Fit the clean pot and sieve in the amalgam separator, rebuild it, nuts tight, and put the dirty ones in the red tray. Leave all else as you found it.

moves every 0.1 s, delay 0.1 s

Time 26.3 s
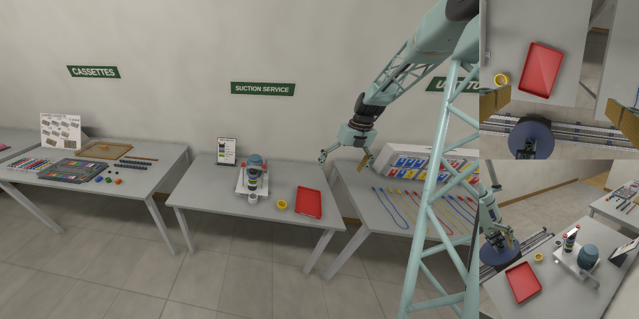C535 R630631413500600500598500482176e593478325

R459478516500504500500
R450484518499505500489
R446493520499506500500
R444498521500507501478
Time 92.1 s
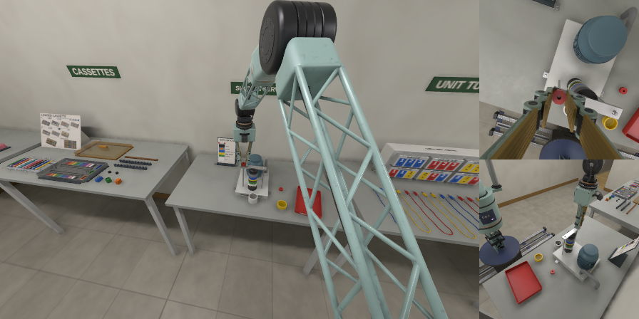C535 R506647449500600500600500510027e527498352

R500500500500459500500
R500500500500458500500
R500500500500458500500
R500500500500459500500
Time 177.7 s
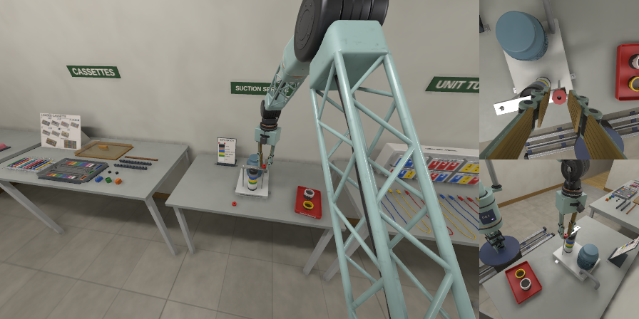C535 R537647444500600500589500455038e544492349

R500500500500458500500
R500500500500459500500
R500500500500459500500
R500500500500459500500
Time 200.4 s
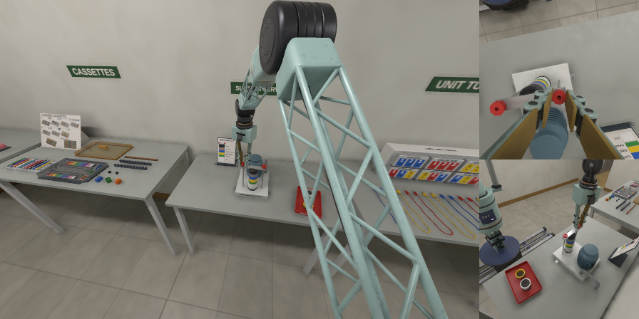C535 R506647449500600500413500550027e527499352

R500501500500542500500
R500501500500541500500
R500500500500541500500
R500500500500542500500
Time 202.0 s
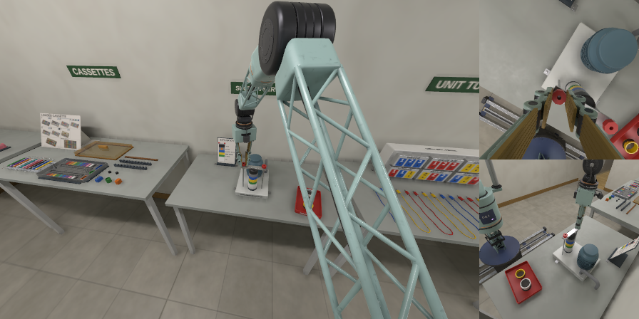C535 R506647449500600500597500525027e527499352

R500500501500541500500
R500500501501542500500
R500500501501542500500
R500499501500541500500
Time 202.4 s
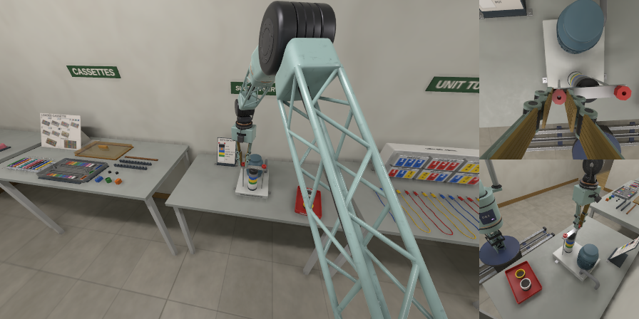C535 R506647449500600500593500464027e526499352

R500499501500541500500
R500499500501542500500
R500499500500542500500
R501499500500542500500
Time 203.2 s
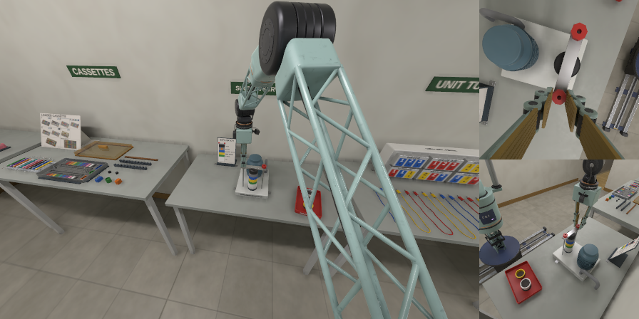C535 R506647449500600500490500400027e527499352

R501499500500530500500
R500499500500519500511
R500499500500509500500
hold
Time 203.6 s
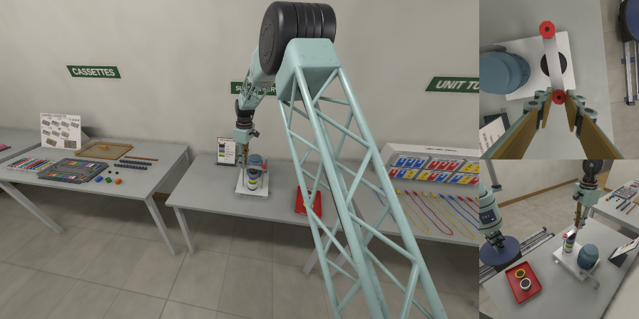C535 R506647449500600500454500411027e527499352

hold
hold
hold
hold
R500500500500483500500
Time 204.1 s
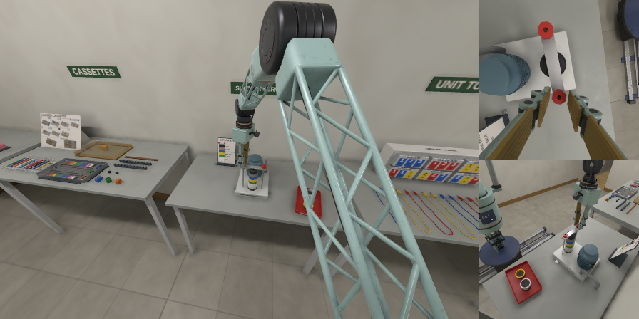C535 R506647449500600500452500412038e527499352

R500500500500466500500
R500500500500458500500
R500500500500458500500
R500500500500458500500
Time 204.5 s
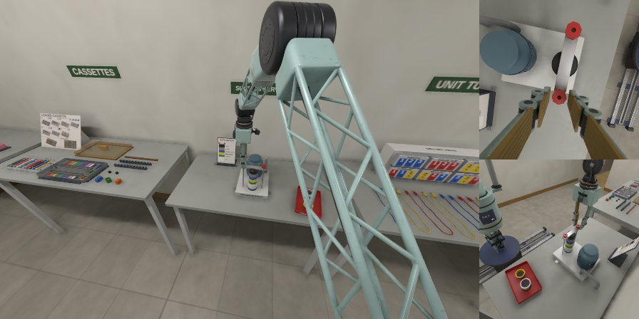C535 R506647449500600500490500401038e527499352

R500500500500459500500
R500500500500459500500
R500500500500458500500
R500500500500458500500
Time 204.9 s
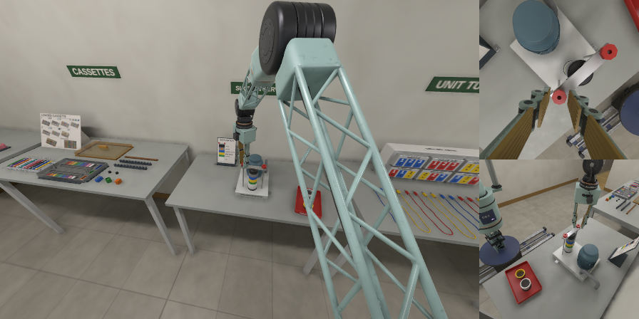C535 R506647449500600500549500413038e527499352

R500500500500459500500
R500500500500459500500
R500500500500459500500
R500500500500458500500
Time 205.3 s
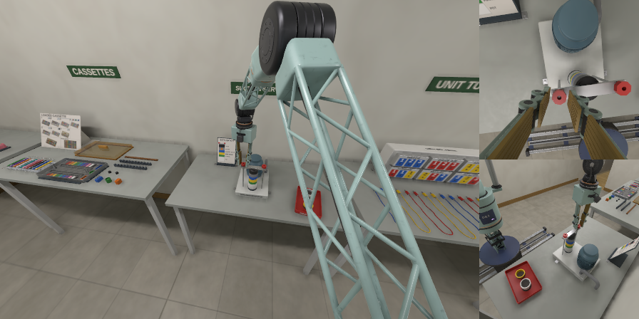C535 R506647449500600500593500464038e527499352

R500500500500458500500
R500500500500458500500
R500500500500459500500
R500500500500459500500
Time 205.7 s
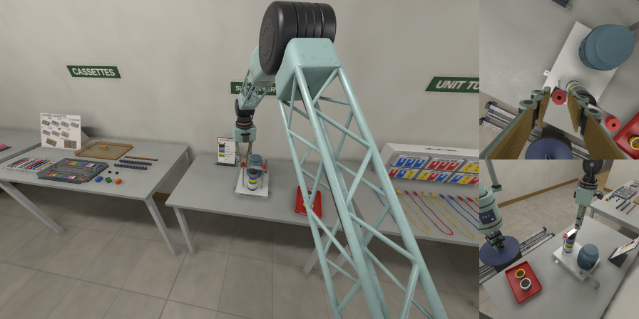C535 R506647449500600500597500525038e527499352

R500500500500459500500
R500500500500458500500
R500500500500458500500
R500500500500459500500
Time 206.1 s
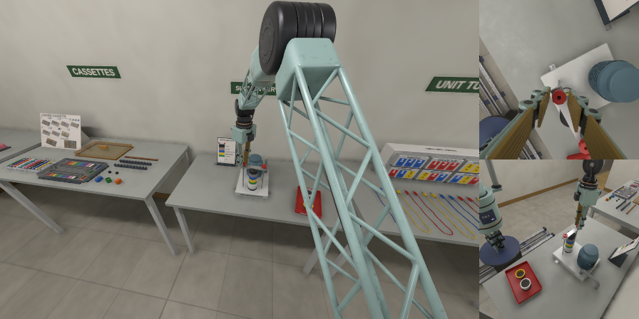C535 R506647449500600500565500576038e527499352

R500500500500459500500
R500500500500458500500
R500500500500458500500
R500500500500459500500
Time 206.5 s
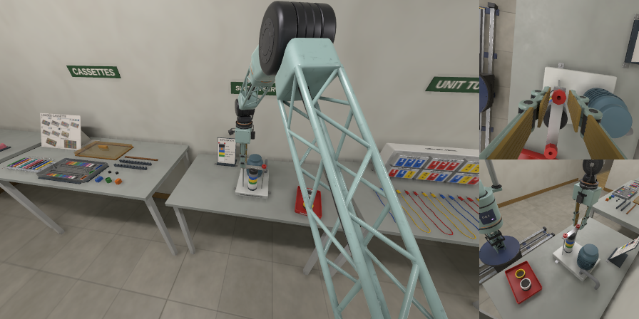C535 R506647449500600500516500599038e527499352

R500500500500459500500
R500500500500458500500
R500500500500458500500
R500500500500459500500
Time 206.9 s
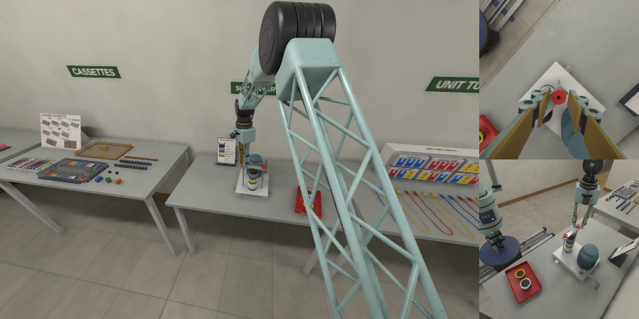C535 R506647449500600500449500586038e527499352

R500500500500461500500
R500500500500470500500
R500500500500481500500
R500500500500491500500
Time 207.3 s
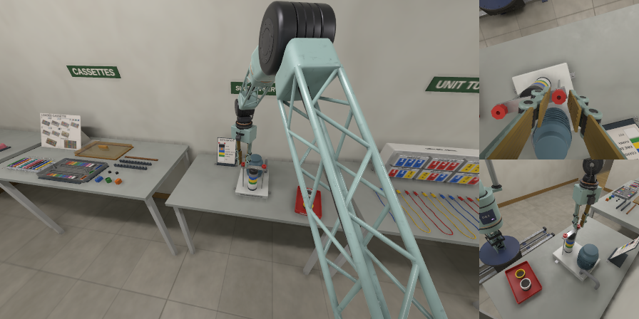C535 R506647449500600500414500551038e527499352

hold
hold
R500500500500501500478
hold
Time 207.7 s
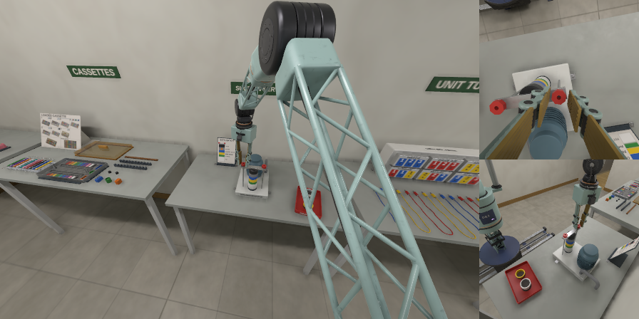C535 R506647449500600500412500547038e526499352

hold
R500500500
R500500500500503500500
R500500500500517500500
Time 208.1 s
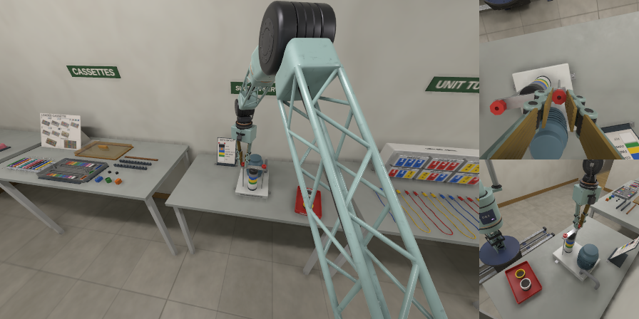C535 R506647449500600500412500548027e527499352

R500500500500532500500
R500500500500540500500
R500500500500542500500
R500500500500542500500
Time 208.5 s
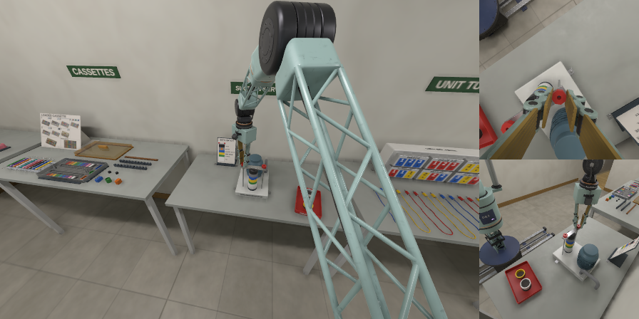C535 R506647449500600500443500582027e527499352

R500500500500541500500
R500500500500541500500
R500500500500542500500
R500500500500542500500
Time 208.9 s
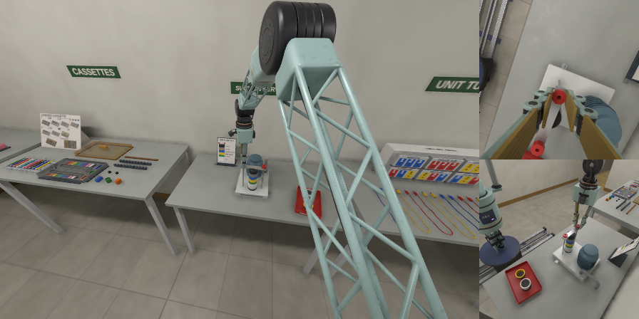C535 R506647449500600500501500600027e527499352

R500500500500542500500
R500500500500541500500
R500500500500541500500
R500500500500542500500
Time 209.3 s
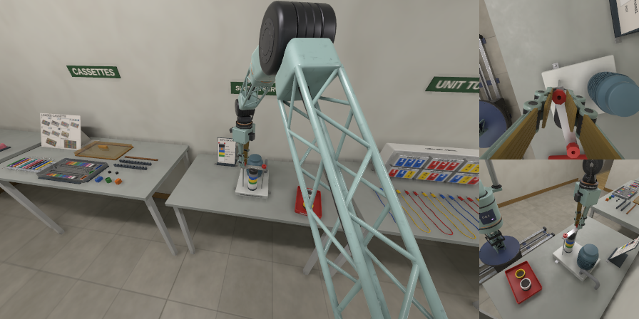C535 R506647449500600500552500585027e527499352

R500500500500542500500
R500500500500541500500
R500500500500541500500
R500500500500542500500
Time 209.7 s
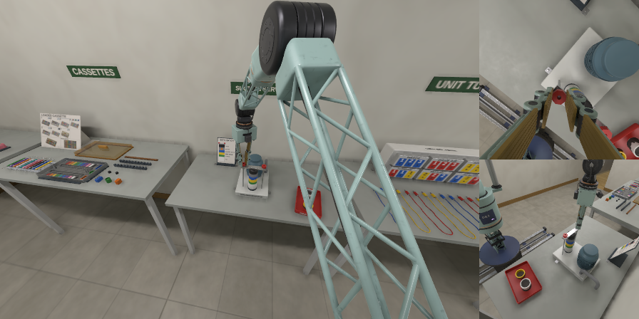C535 R506647449500600500595500533027e527499352

R500500500500542500500
R500500500500541500500
R500500500500541500500
R500500500500542500500
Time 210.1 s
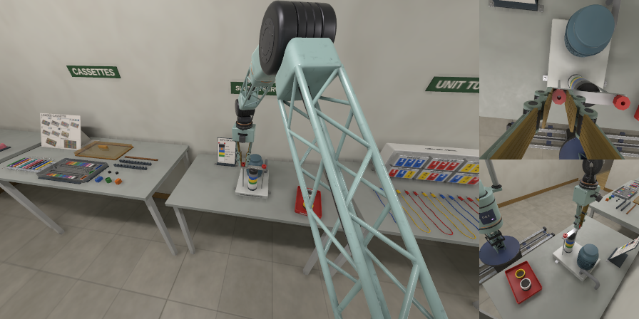C535 R506647449500600500596500472027e527499352

R500500500500542500500
R500500500500541500500
R500500500500541500500
R500500500500542500500
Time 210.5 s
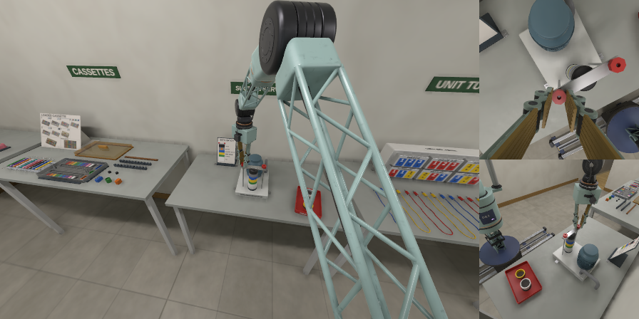C535 R506647449500600500562500422027e527499352

R500500500500542500500
R500500500500541500500
R500500500500541500500
R500500500500542500500
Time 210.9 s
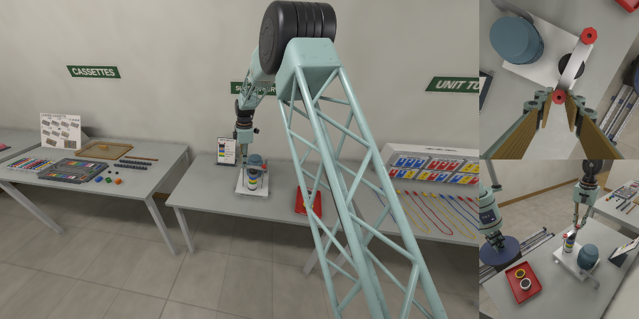C535 R506647449500600500513500401027e527499352

R500500500500540500500
R500500500500530500500
R500500500500519500511
R500500500500509500500
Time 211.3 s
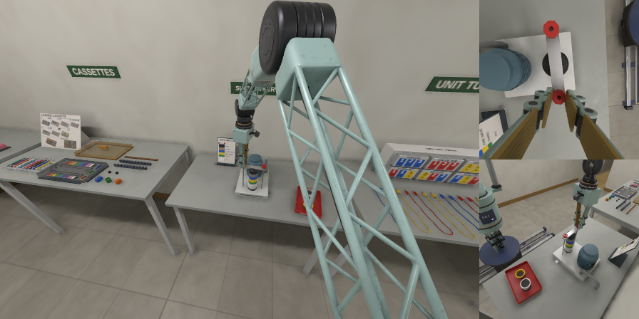C535 R506647449500600500457500410027e527499352

hold
hold
hold
hold
R500500500500483500500
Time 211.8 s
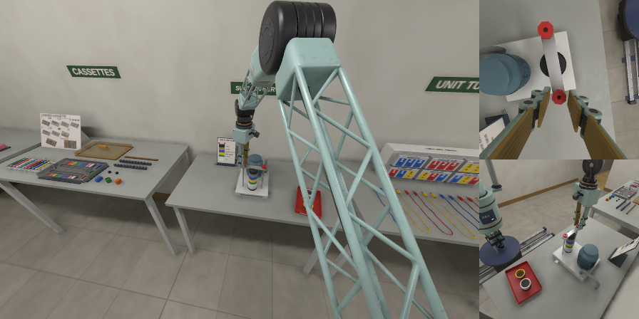C535 R506647449500600500452500412038e527499352

R500500500500466500500
R500500500500458500500
R500500500500458500500
R500500500500458500500
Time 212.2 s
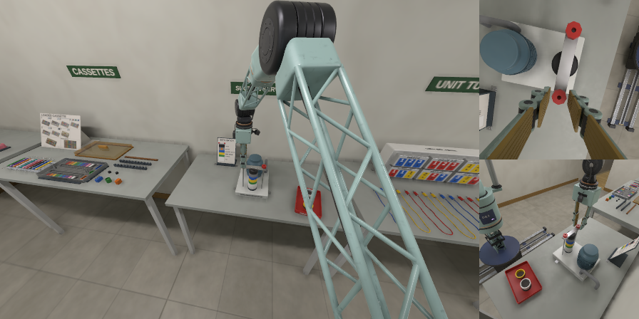C535 R506647449500600500498500400038e527499352

R500500500500458500500
R500500500500458500500
R500500500500459500500
R500500500500459500500
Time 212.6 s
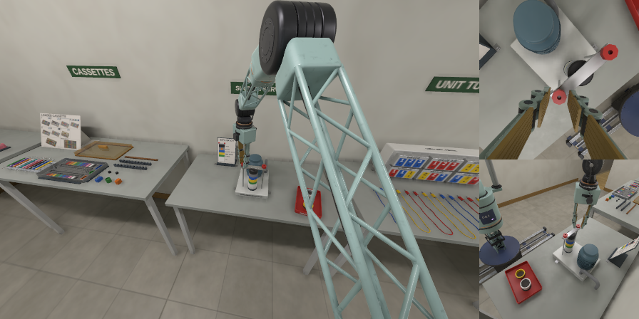C535 R506647449500600500556500417038e527499352

R500500500500458500500
R500500500500458500500
R500500500500459500500
R500500500500459500500
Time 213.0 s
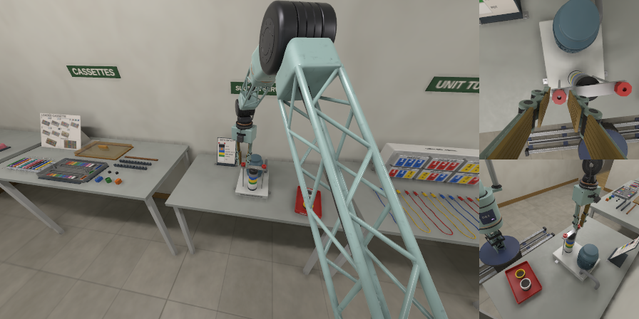C535 R506647449500600500594500465038e527499352

R500500500500458500500
R500500500500458499500
R500500500500459499500
R500500500500459500500
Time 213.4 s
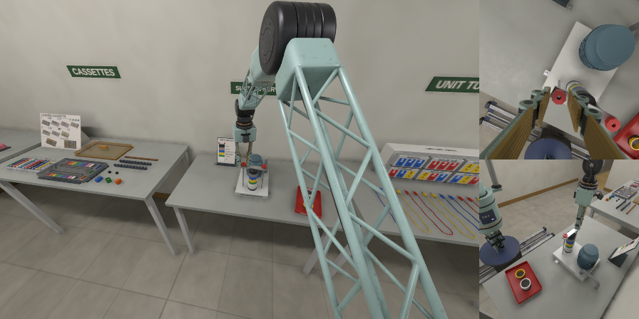C535 R506647449500600500598500518038e527499352

R500500500500458500500
R500500500500458500500
R500500500500459500500
R501500500500459500500
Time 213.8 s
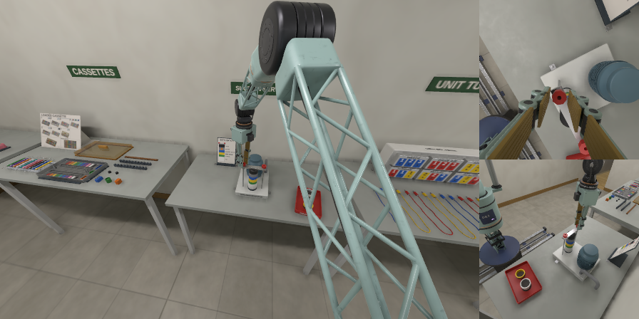C535 R506647449500600500564500577038e527499352

R500500500500458500500
R500500500500458500500
R500500500500459500500
R500500500500459500500
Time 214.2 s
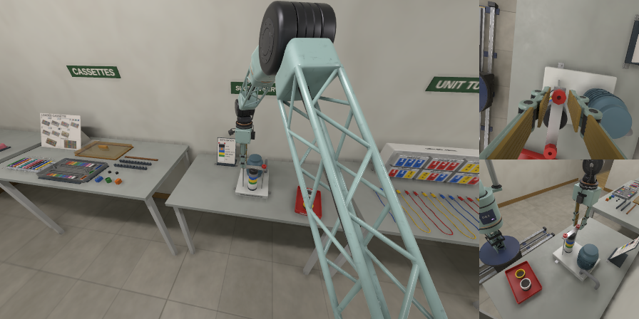C535 R506647449500600500508500600038e527499352

R500500500500458500500
R500500500500458500500
R500500500500459500500
R500500500500459500500
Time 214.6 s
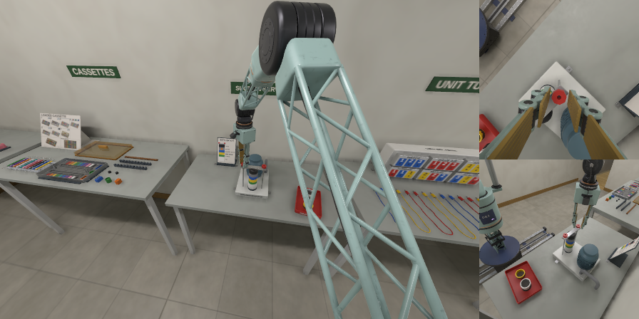C535 R506647449500600500449500586038e527499352

R500500500500461500500
R500500500500470500500
R500500500500481500500
R500500500500491500500
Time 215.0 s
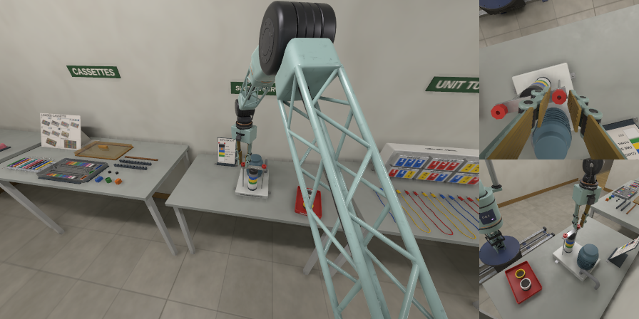C535 R506647449500600500414500551038e527499352

hold
hold
R500500500500501500478
hold
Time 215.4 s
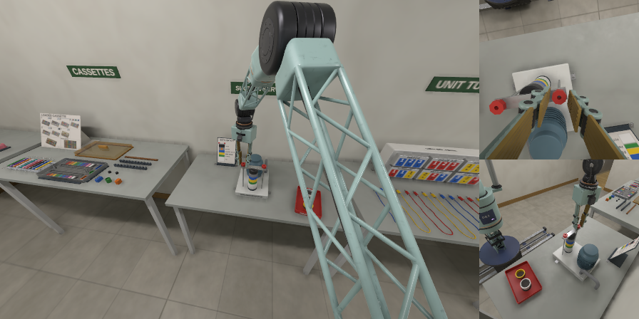C535 R506647449500600500411500547038e527499352

hold
hold
hold
hold
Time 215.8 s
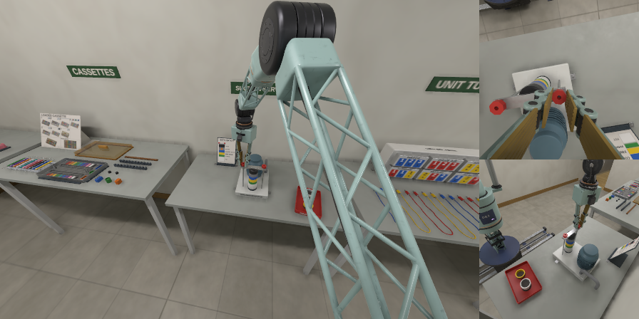C535 R506647449500600500412500547027e527499352

R500500500500503500500
R500500500500517500500
R500500500500532500500
R500500500500540500500
